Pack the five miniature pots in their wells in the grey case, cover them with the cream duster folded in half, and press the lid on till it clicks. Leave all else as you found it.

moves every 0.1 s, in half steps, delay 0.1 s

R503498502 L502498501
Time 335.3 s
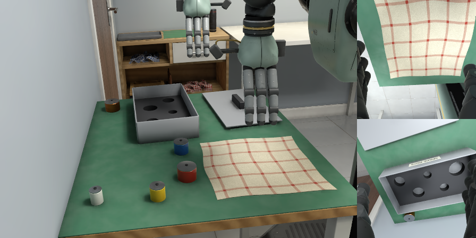C524 R511559508501600501495501400126t500425645i523574647m500574647r477574647e555473568 L536572421501600500504500600126t500576645i523426647m500426647r477426647e586489368

R507498512500502500500t500503500i500496500m500496500r500496500 L492498502500494500500t500496500i500504500m500504500r500504500
R513498525500504500500t500507500i500493500m500493500r500493500 L475498498500486500500t500493500i500507500m500507500r500507500
R521498549500510500500t500510500i500490500m500490500r500490500e521490542 L450498496500472500500t500490500i500510500m500510500r500510500
R533498571500516500500t500511500i500490500m500490500r500490500e537484562 L424500496500458500500t500489500i500511500m500511500r500511500
R542498586499522502500t500509500i500489500m500489500r500489500e540492578 L409508494500450500500t500490500i500511500m500511500r500511500
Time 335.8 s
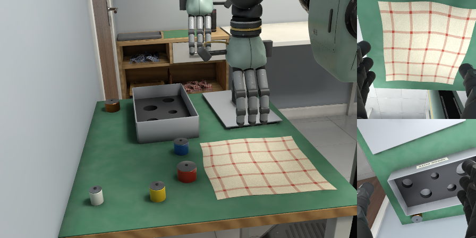C524 R514559516501600501490501401115t500432646i523565647m500565647r477565647e557472574 L528572420502600501488500599115t500568645i523435647m500435647r477435647e582488370

R544500595500526500500t500507500i500489500m500489500r500489500e539504587 L404518493499448502500t500492500i500511500m500511500r500511500
R544500597500528500500t500506499i500489499m500489499r500489499e542510586 L408536491499448502500t500494500i500511500m500511500r500511500
R544498595500526500500t500506499i500489499m500489499r500489499e547514582 L417556492501450503500t500494500i500511500m500511500r500511500
R547496594500526500500t500507500i500489500m500489500r500489500e552518581 L435572494501448503500t500494500i500511500m500511500r500511500e439546513
R547498594501528498500t500508499i500489500m500489500r500489500e554520575 L460582496501448503500t500492499i500511500m500511500r500511500e450560501
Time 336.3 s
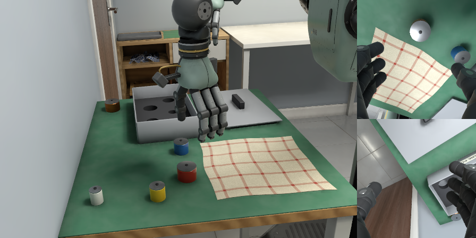C524 R526559541500600500466500406088t500443645i523549646m500549646r477549646e570473598 L503583417501600501442500582088t500557646i523451647m500451647r477451647e565488379

R545500596501528498500t500509499i500489500m500488500r500488500e564512563 L481572497501456503500t500491499i500511500m500511500r500511500
R545502596501528498500t500510500i500488500m500488500r500488500e572512558 L494554498499468502500t500490500i500510500m500510500r500510500e479540496
R547512594500528500500t500510500i500495500m500495500r500495500e564528560 L499530502499482502500t500490500i500505500m500505500r500505500e486530496
R543526592500528500500t500510500i500495500m500495500r500495500 Lt500490500i500504500m500504500r500504500
R539544584503526499500t500510500i500496500m500497500r500497500 Lt500490500
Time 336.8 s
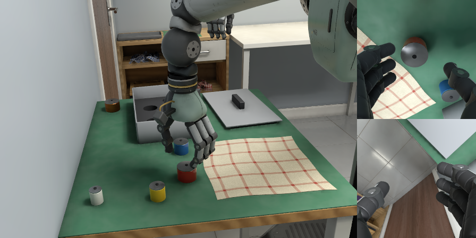C524 R538561567500600499442499418063t500454645i523535647m500535646r477535646e589479618 L499598417501600500420500561064t500546645i523464647m500464647r477464647e557500379

R533562571503526499500t500510500 L502498501t500500499
R524574551501526498500t500503500i500498500 Lt500494499i500505499m500505499r500505499
R516584534501524498500t500510498i500494499m500493499r500493499 Lt500499500i500500499m500500499r500500499
R510572518502516501500t500502500i500499500m500499500r500499500 Li500500499m500500499r500500499
R506552506502510501500 Lt500493499i500502500m500502500r500502500
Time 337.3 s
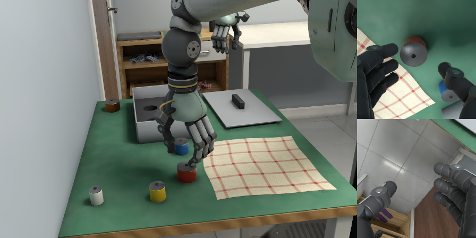C524 R545580582501600499425501434047t500465644i523530646m500530646r477530646e596497632 L498598417500600500421500561054t500539645i523467646m500467646r477467646e557500379

R502528501502506501500t500501501 Lt500497500i500499501m500499501r500499501
hold
R503500499i500501500
Li500499500m500499500r500499500
hold
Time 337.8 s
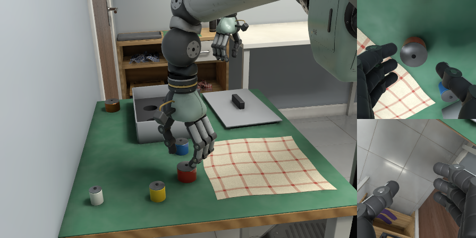C524 R545586582501600500422501437047t500467645i523531646m500531646r477531646e595501634 L498598417500600500421500561052t500536645i523466647m500466647r477466647e557500379

hold
hold
R503496499 L503498499
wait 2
L503500499
L503514495
L504530491t500498500i500502500m500502500r500502500
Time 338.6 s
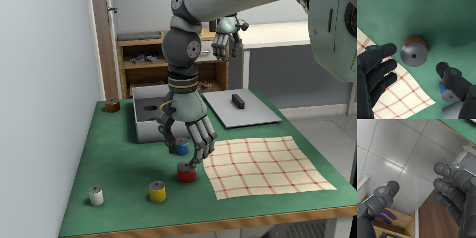C524 R546585582501600500422501437046t500467645i523531646m500531646r477531646e595501634 L499597417500600500421500561053t500536645i523466647m500466647r477466647e557500378

L503536492t500495500i500505500m500505500r500505500
L502530497
L503518499t500495500i500505500m500505500r500505500
Lt500499500i500501500m500501500r500501500
Lt500495499i500503499m500503499r500503499
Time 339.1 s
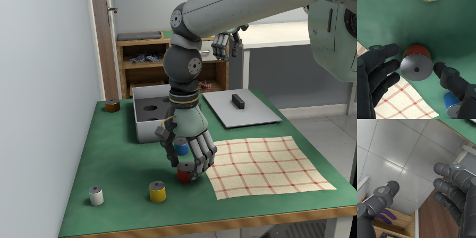C524 R545585582501600500422501437046t500467645i523531646m500531646r477531646e595501634 L499605416501600500421500561044t500532645i523470647m500470647r477470647e556504378

Lt500499500i500502500m500502500r500502500
Lt500498500
L501496498t500493498i500504499m500504499r500504499
L502482501502494501500t500488497i500506498m500507498r500506498
L500464507502486501500i500505499r500505499
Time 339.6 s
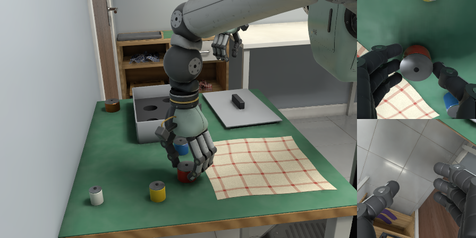C524 R546585582501600500422501437046t500467645i523531646m500531646r477531646e595501634 L499605416500600500421500561041t500530645i523473647m500471647r477473647e556504378

L496444521500472500500t500492499m500508499
L491432540498460499500t500495500m500508499
L485436564501448498500t500498500i500499500m500507499r500499500
L479452584501440498500t500499500i500498501r500498501
L477470595500438500500t500500499m500506499
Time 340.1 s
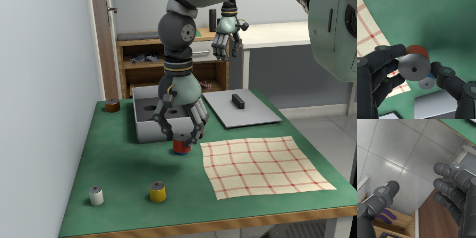C524 R546585582501600500422501437046t500467645i523531646m500531646r477531646e595501634 L496590427500600501404500528040t500527645i523477646m500469647r477477646e554499382

L477482599500436500500t500501500i500498501m500505499r500498501e454484572
L477492599502436501500e455482581
L475496598502434501500i500499500r500499500e457494582
L475498598503434499500i500499500r500499500e457506582
L477500599501436498500t500499500e462502589
